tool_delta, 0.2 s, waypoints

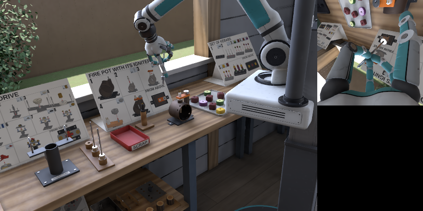R -1 376 1401, 31 85 43, -93 17 34, 2, tips 0 -9 133, 94 -31 143, 7 6 133, -6 7 133, -93 -31 143. Base. Camera 665, -3 40 92, 100 7 0

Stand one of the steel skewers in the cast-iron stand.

R467468525503499503498t500503498i501500499m496498497r503497498l500500500 B500500500
